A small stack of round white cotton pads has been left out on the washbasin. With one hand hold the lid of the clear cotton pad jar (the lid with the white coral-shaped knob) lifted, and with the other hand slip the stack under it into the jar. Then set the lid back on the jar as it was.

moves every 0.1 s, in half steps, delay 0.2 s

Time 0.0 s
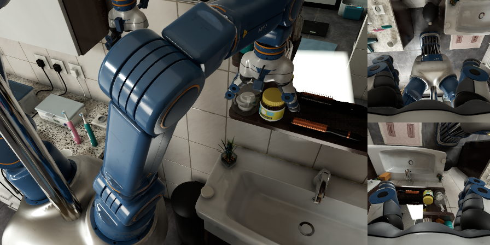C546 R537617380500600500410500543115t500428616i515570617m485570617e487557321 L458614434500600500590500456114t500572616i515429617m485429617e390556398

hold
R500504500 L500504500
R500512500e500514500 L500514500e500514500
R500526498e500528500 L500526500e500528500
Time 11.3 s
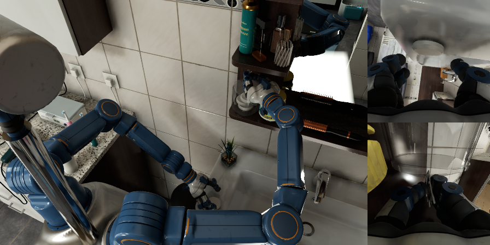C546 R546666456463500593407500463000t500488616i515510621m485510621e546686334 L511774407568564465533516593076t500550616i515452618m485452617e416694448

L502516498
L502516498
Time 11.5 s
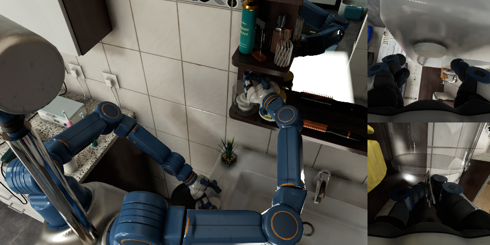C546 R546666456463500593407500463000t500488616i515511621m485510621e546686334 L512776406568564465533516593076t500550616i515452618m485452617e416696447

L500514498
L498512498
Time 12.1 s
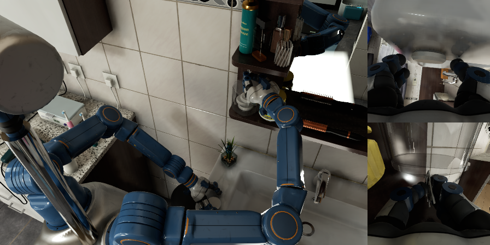C546 R546666456463500593407500463000t500488616i515511621m485510621e546686334 L512779406569564466533514593075t500549616i515452618m485452617e416699446

Lt500491500i500508499m500509500
L496508498t500488500i500512500m500512500
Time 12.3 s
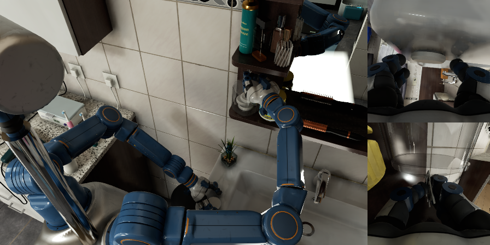C546 R546666456463500593407500463000t500488616i515511621m485510621e546686334 L513779406569564466533514593074t500549615i515452618m485452617e415700446

Lt500488500i500512500m500512500
L497508494t500488500i500512500m500512500
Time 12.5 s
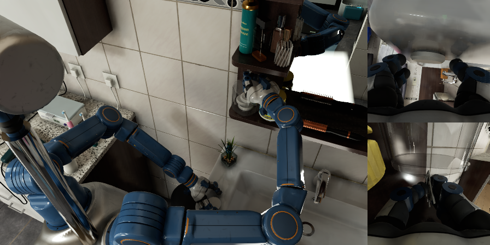C546 R546666456463500593407500463000t500488616i515511621m485510621e546686334 L513779407569564466533514593073t500548616i515452618m485453617e415700446

Lt500498500i500501500m500501500
Lt500494499i500505499m500505499
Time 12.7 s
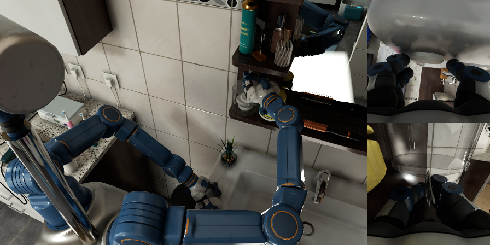C546 R546666456463500593407500463000t500488616i515511621m485510621e546686334 L513779407569564466533514593058t500541616i515460617m485461617e416699446

Lt500491497i500508498m500506498
Lt500488497i500510498m500509498
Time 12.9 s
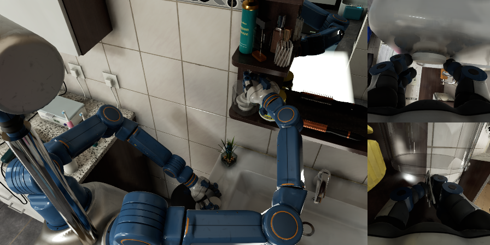C546 R546666456463500593407500463000t500488616i515511621m485510621e546686334 L513779407569564466533514593050t500537616i515464618m485466617e416699446

Lt500489497i501511497m500508498
Li501512497
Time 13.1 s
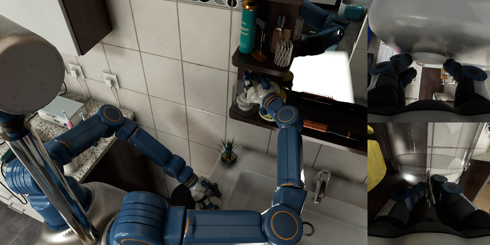C546 R546666456463500593407500463000t500488616i515511621m485510621e546686334 L513779407569564466533515593048t500536615i515464617m485467617e416698446

Lt500491498i501513497m500504499
Lt500491498
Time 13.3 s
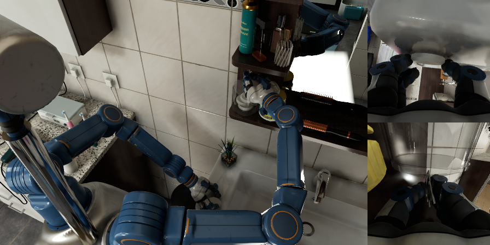C546 R546666456463500593407500463000t500488616i515511621m485510621e546686334 L512779407569564465533515593042t500533615i514464617m485472616e417698446

Li502513497m500503500
hold
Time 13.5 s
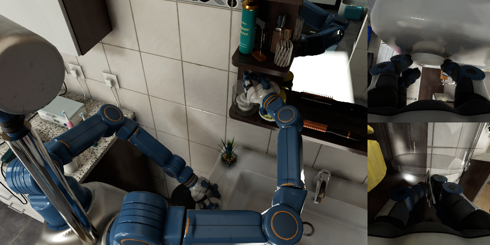C546 R546666456463500593407500463000t500488616i515511621m485510621e546686334 L512779407569564465533515593040t500532615i514464617m485474615e417698446

Lt500492498i502514497
Li502512497
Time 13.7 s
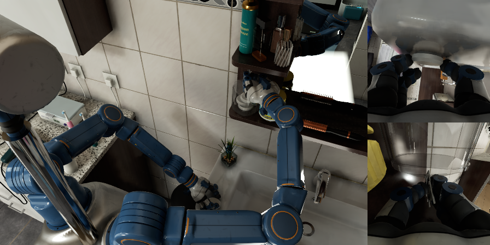C546 R546666456463500593407500463000t500488616i515511621m485510621e546686334 L512779406568564465533516593038t500531615i514465617m485476615e417698446

R500498500 L498500500t500495499i502511498
R498490496 L500484500t500496499i502509498m500499500
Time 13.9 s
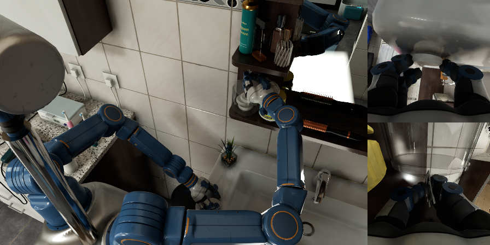C546 R546666456463500593407500463000t500488616i515511621m485510621e546686334 L512779406568564465533516593036t500530615i514466617m485477615e417698446

R497482492 L500464502t500498500i502508499m500498501
R492484477 L500446504500498500500t500500501i499505499m500496501
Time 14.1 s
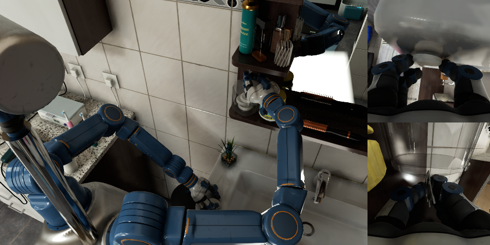C546 R546666456463500593407500463000t500488616i515511621m485510621e546686334 L512779406568564465533516593034t500529615i514467617m485477615e417697446

R490490463 L503436508500494498500t500501501i498503500m500495502
R489492449 L507424515501488494500i498503499
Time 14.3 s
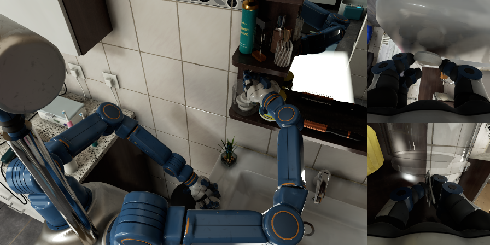C546 R546665456463500593407500463000t500488616i515511621m485510621e546684333 L512777406568564465533516593034t500529615i517468617m485477615e416696447

R488494440 L508414523499482492500i499502499
R484496438 L509406527499480490500t500500499
